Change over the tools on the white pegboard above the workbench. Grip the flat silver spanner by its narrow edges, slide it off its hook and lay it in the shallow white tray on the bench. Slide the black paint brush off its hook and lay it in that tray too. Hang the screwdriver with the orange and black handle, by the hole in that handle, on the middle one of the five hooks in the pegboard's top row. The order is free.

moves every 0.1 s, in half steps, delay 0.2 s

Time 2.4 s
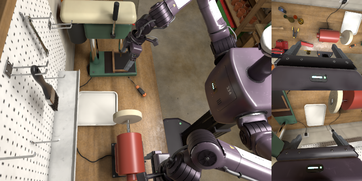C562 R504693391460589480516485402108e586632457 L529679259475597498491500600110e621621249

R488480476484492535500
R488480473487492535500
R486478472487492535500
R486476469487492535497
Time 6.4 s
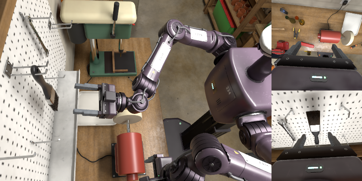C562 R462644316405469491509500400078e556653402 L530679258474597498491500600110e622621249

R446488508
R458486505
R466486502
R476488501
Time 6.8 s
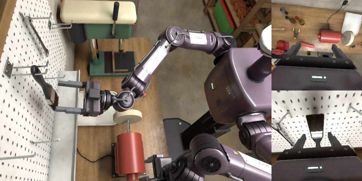C562 R450642317405469491509500400078e556657396 L529679258474597498491500600110e622621249

R489492503
L503498503
hold
R504498507500500500460
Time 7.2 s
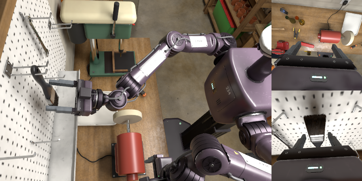C562 R446640316405469491509500400078e557658392 L530679258474597498491500600110e622621249

R506498506500500500460
R506498503500500500460
R506498503500500500460
R504498504500500500460
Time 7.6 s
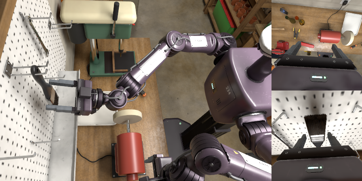C562 R446640317405469491509500400054e557658392 L529679258474597498491500600110e622621249

R503498506500502500460
R503498506500502500490
R504498504500500500490
R504498504500500500490
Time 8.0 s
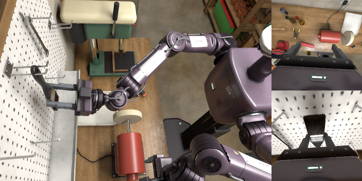C562 R446640317405469491509500400050e557658392 L530679258474597498491500600110e622621249

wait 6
R504498507
Re503500492
R506498509
hold
hold
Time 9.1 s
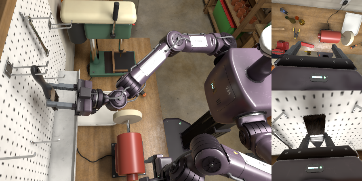C562 R446640317405469491509501400050e557657392 L530679258474597498491500600110e622621249

R504500516504500501500
R503502523513500502500
R502504528516502502500
R502506525514502500500
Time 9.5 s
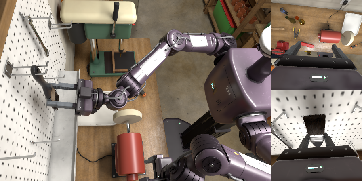C562 R446640318405469489510505401050e556656395 L529679258474597498491500600110e622621249

R504510513503502500500
R503514497490502501500
R504516487482502498500
R506520483479502498500
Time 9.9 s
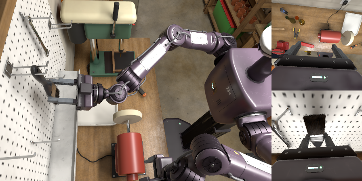C562 R446640320405470488510509401050e556656396 L530679258474597498491500600110e622621249

R506522486482500498500
R507524490484500498500
R510528504496500499500
R514532517507500499500
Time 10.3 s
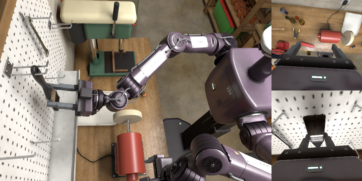C562 R447640316405468492509497400050e557659390 L530679258474597498491500600110e621621249

R535532519509500497500e492488541
R556534515e495484547
R570538518500502494500e494490548
R576522524497504497500e495492541
